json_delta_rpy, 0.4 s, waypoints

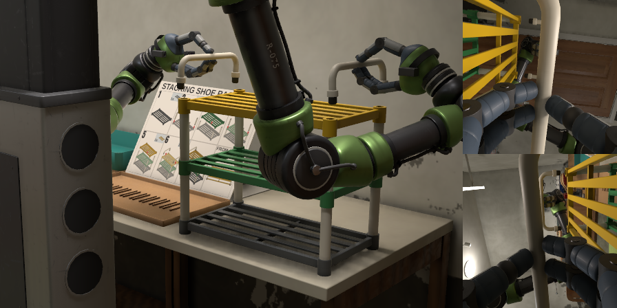R 497 -194 398, 1 100 -1, 1 -1 -100, 6, tips 0 -13 144, 12 10 145, -12 10 145. L 489 205 388, 7 -100 -2, 2 -2 100, 6, tips 0 13 143, 12 -10 145, -12 -10 146. Base. Camera -711 -920 541, 73 64 -22, 66 -75 1

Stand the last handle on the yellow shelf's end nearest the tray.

{"right": {"position": {"x": -0.5, "y": 0.6, "z": -13.9}, "rotation": {"roll": 1.8, "pitch": 0.7, "yaw": 0.9}, "grip": 0.00, "thumb": {"thumb_x": 0.0, "thumb_y": 27.5, "thumb_z": -14.4}, "index": {"index_x": 0.0, "index_y": -25.6, "index_z": -14.7}, "middle": {"middle_x": 0.0, "middle_y": -26.6, "middle_z": -15.7}}, "left": {"position": {"x": -3.8, "y": -10.5, "z": -3.2}, "rotation": {"roll": -2.6, "pitch": -0.8, "yaw": -0.4}, "grip": 0.00, "thumb": {"thumb_x": 0.0, "thumb_y": -29.1, "thumb_z": -17.0}, "index": {"index_x": 0.0, "index_y": 24.9, "index_z": -14.0}, "middle": {"middle_x": 0.0, "middle_y": 25.9, "middle_z": -14.0}}}
